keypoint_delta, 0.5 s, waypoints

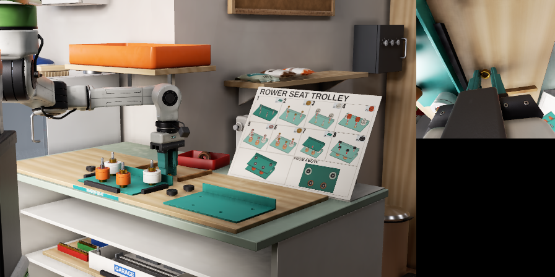R -120 422 1824, 0 100 0, 67 0 74, 25. Base. Camera 449, 0 17 98, 100 0 0

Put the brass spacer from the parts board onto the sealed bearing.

R500487500511501512489501488
